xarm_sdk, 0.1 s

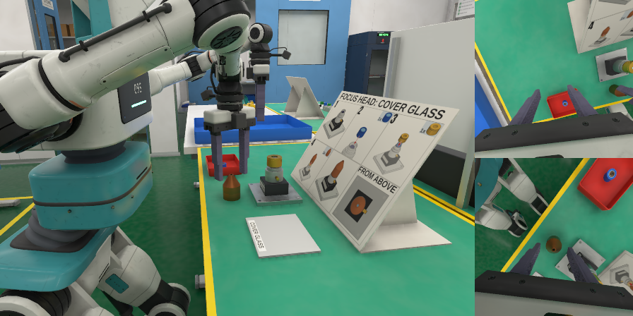R 343 85 874, 0 0 -100, 79 62 0, 70. L 437 361 978, 0 0 -100, 0 -100 0, 70. Base. Camera 361 -658 1139, 0 96 -29, 100 0 -1
right.set_servo_cartesian([343.4, 85.1, 873.7, 179.9, 0.0, 128.0])
right.set_gripper_position(464)
left.set_servo_cartesian([437.1, 360.8, 978.1, -179.9, 0.0, 0.2])
left.set_gripper_position(467)
base.move(0.0, 0.0, 0.0)

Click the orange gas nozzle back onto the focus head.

right.set_servo_cartesian([343.3, 85.1, 843.7, 179.8, 0.0, 128.1])
left.set_servo_cartesian([437.3, 360.8, 978.0, -179.9, 0.0, 0.3])
